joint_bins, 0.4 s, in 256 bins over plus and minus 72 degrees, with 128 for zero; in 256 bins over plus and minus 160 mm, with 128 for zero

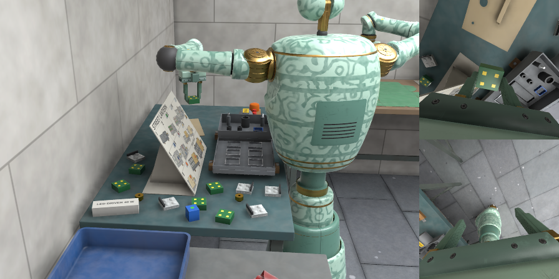R joints 126 71 -112 105 -117 116 -156, 419 -398 309, 1 0 -100, -50 -87 -1, 110. L joints 114 79 -113 111 124 -103 75, 395 420 218, 0 1 -100, 19 -98 -1, 49. Torso joints 400. Base. Camera -1439 683 792, 91 -17 -39, -18 -98 0

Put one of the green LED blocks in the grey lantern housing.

128 128 128 128 128 128 128 255 125 111 128 145 124 137 139 91 127 128 128 128
